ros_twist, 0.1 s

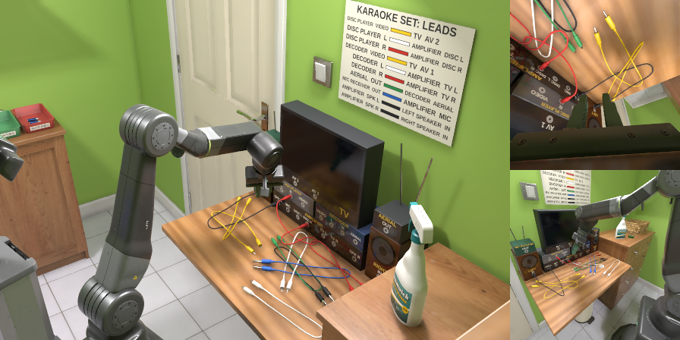R 630 -4 984, 32 31 -90, -70 71 0, 23. Base. Camera -393 -850 1822, 66 57 -49, 65 -76 -1

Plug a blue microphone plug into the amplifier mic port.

twist: {linear: {x: -0.156, y: -0.161, z: -0.105}, angular: {x: -0.08, y: 0.00, z: 1.69}}
gripper: {position: 0.023}
cmd_vel: {linear: {x: 0.000, y: 0.000}, angular: {z: 0.00}}
